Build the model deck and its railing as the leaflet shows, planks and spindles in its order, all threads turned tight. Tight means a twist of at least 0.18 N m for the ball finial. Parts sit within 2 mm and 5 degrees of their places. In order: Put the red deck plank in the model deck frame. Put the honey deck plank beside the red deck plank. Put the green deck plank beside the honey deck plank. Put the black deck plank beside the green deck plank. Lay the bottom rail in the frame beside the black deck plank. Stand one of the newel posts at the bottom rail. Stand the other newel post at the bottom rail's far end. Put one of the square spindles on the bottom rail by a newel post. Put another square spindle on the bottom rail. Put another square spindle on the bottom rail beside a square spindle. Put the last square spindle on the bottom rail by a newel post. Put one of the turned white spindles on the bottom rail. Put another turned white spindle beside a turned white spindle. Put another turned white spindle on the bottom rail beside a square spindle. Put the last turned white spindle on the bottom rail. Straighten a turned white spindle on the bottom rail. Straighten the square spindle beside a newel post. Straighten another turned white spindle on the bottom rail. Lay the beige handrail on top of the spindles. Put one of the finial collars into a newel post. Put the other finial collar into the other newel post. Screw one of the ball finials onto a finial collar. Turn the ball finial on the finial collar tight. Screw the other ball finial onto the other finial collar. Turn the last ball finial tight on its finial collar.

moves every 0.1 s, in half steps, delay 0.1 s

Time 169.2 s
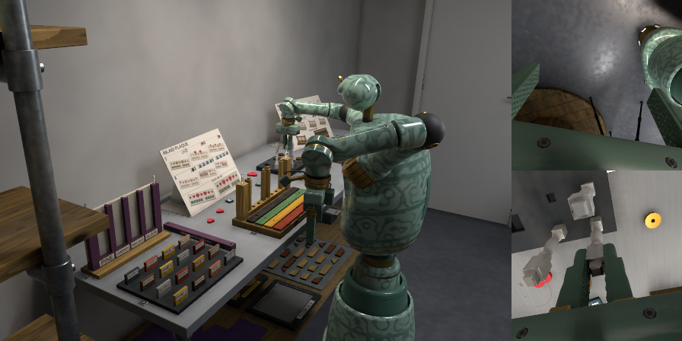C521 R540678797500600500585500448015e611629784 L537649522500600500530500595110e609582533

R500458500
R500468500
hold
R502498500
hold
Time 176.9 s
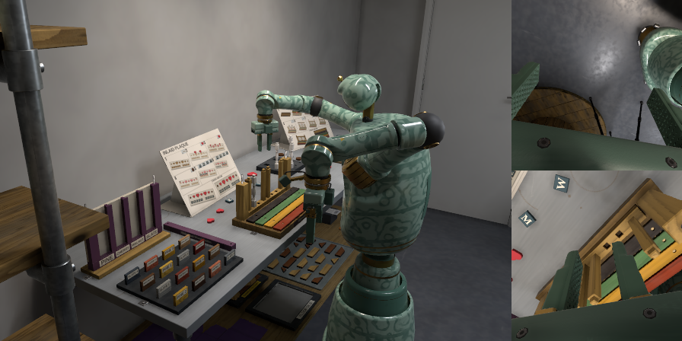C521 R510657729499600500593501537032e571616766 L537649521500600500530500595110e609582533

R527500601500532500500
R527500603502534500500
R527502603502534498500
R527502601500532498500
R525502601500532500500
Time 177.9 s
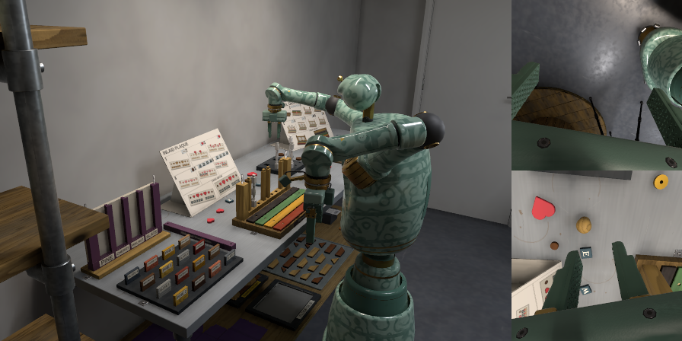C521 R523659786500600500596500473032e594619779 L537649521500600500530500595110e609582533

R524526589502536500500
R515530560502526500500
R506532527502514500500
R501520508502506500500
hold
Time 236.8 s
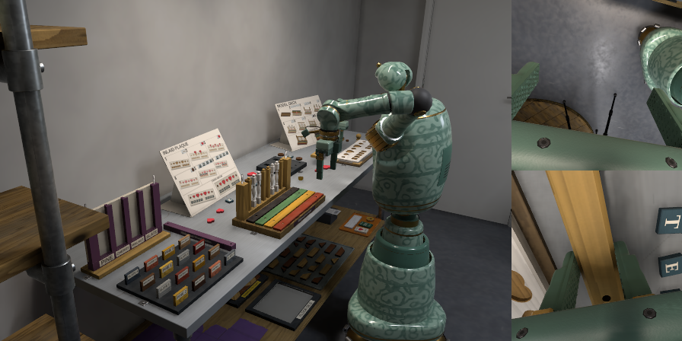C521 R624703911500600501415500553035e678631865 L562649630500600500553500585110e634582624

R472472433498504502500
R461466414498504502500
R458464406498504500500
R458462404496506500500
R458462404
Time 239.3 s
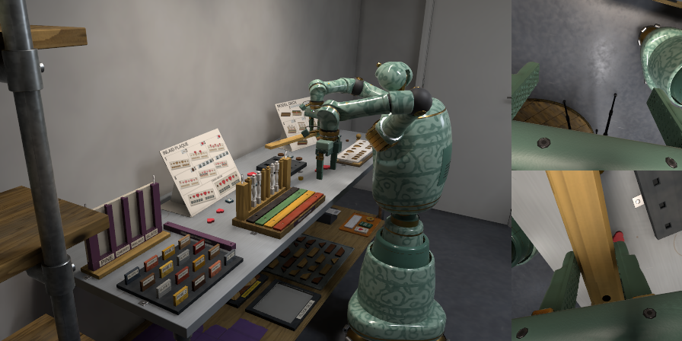C521 R572655787500600500429501571035e629605832 L562649630500600500553500585110e634581623

R460464410498504502500
R468470431
R480480454500502504500
R490490479
hold
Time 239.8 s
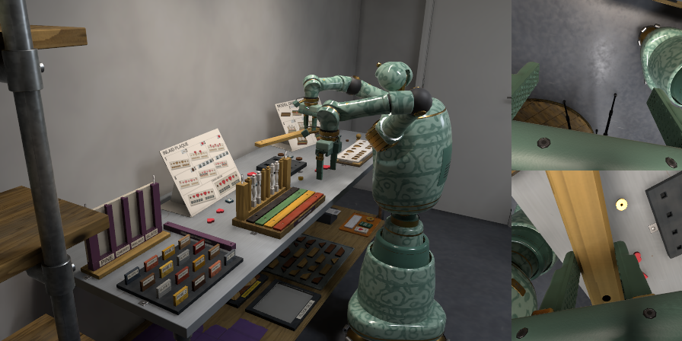C521 R564647766500600500432500573035e620600811 L562649630500600500553500585110e634581623

hold
hold
hold
hold
B500503504
B501511518
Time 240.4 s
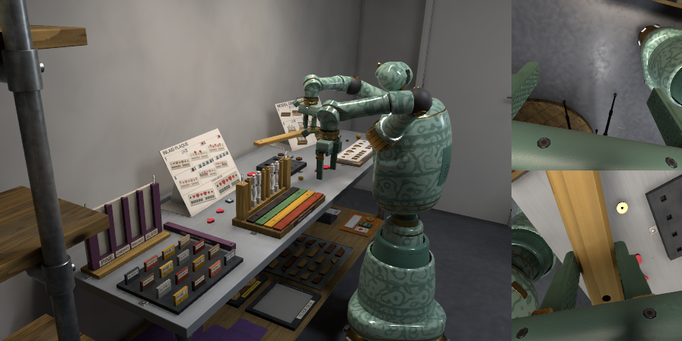C521 R563647765499600500432500573035e619600810 L562649630500600500553500585110e634581623

B502522536
B503531550
B503536558
B502536558
B502532552
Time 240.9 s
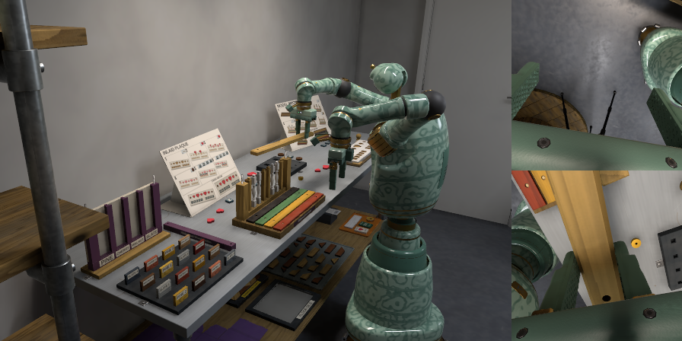C521 R551647738500600500422500562035e600600791 L569649604500600500540500592110e642581608

B502524540
B501514522
hold
hold
hold
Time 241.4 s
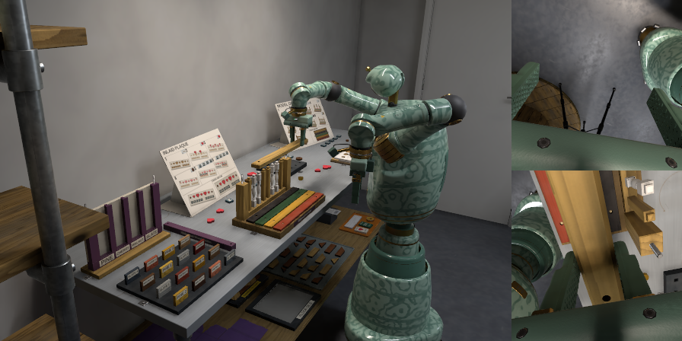C521 R545647714500600500415500553035e587600772 L579649583500600501529499596110e650582596

hold
hold
hold
R502502502
R502516502
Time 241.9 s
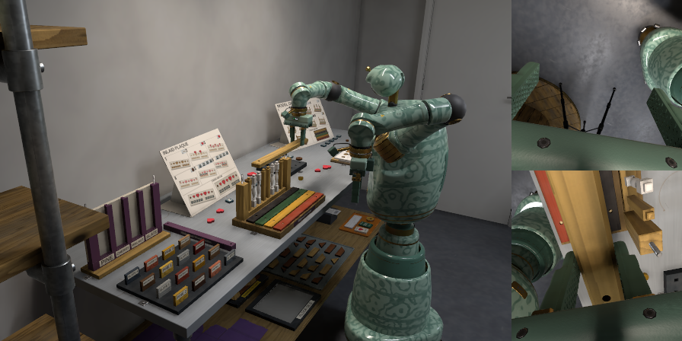C521 R545647714500600500415500553035e587600773 L579649584500600500529500596110e650581596

R502532504500500500500
R501538506500500498500
R501536506
R502520504500500500500
hold
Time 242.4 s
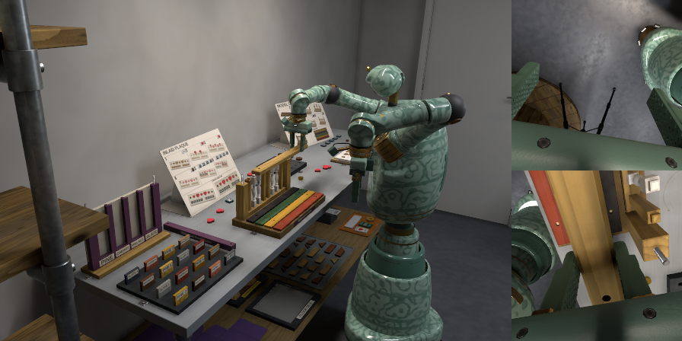C521 R545655716501600500415500553035e586605775 L579649584500600500529500596110e650581596

hold
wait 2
R500498498
hold
R500498498
hold
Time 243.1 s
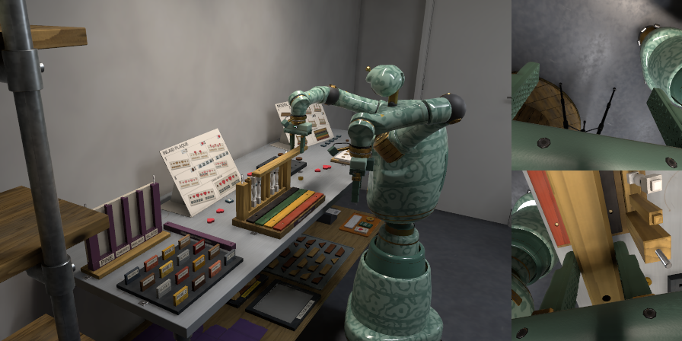C521 R545656716501600501415500553035e586605775 L579649584500600500529500596110e650581596

hold
R489498507
R474498516
R459500527
R449500534
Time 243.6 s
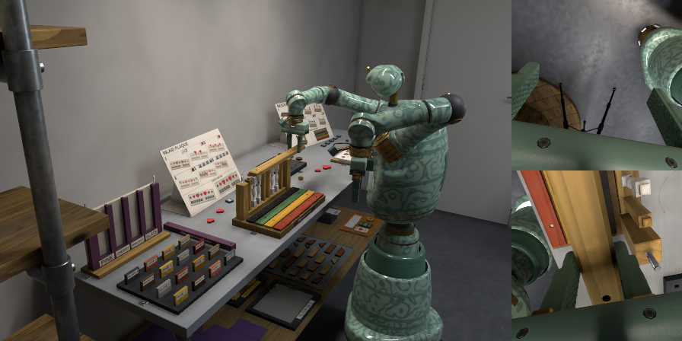C521 R541656718501600500415501552035e586605774 L579649584500600500529500596110e650581596

R447500535
R451500532
R468506521
R485512511
R496508504
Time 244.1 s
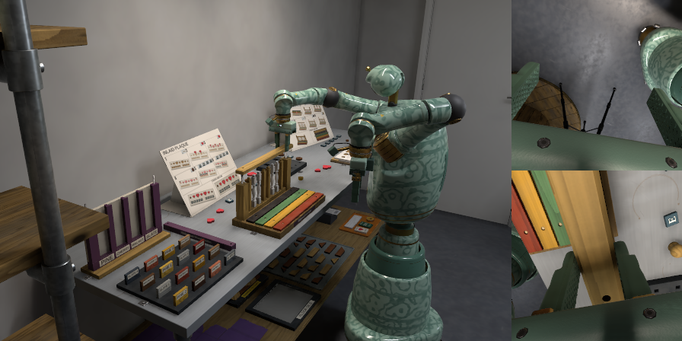C521 R529657725501600500415501553035e585607770 L579649584500600500529500596110e650581596

R498502502
hold
hold
R502506498
R502516498
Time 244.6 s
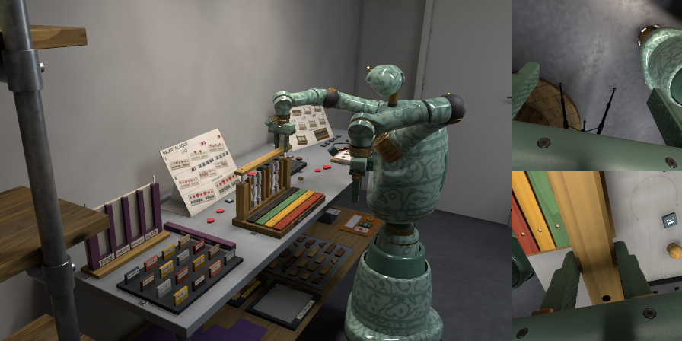C521 R528658725501600501415500553035e585608770 L579649584500600500529500596110e650581596

R500528500
R500532500
R502528500
R502520500
R502516500
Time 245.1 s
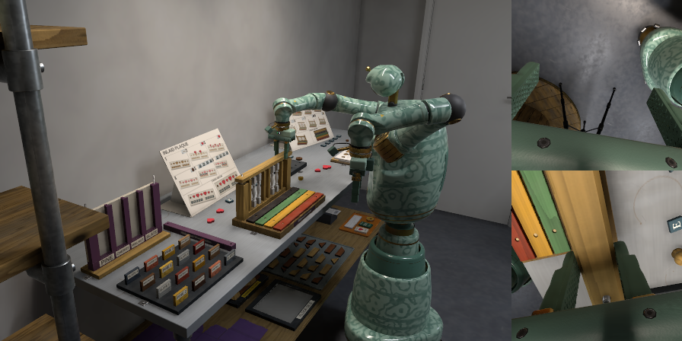C521 R528665725501600501415500553035e584612771 L579649584500600500529500596110e650581596

R500514500
R500508500
hold
hold
R502502500500500500513
hold
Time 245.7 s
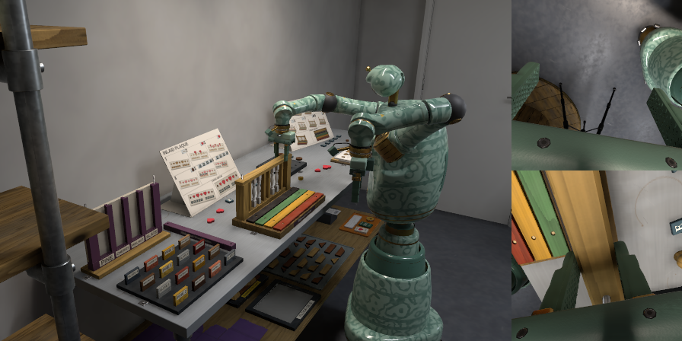C521 R529668725501600500415500553035e583614772 L579649584500600500529500596110e650581596

hold
R500498500
hold
hold
hold
R500478500
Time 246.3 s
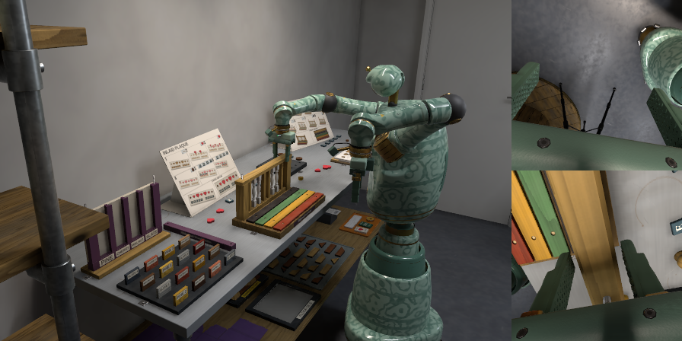C521 R529668725501600500415500553048e583614772 L579649584500600500529500596110e650581596

R502452502
R507430517500508500500
R511424535500516500508
R518446566500520500500
R526478593500524498500
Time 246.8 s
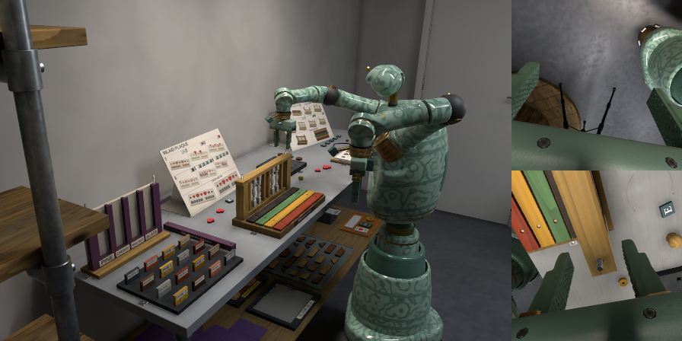C521 R530654730500600500419500559056e585606774 L579649584500600500529500596110e650581596

R529498605500526498500e525500605
R529508605500524500500
R529516603500522500500
R531520603500520498500
R531524603500520498500
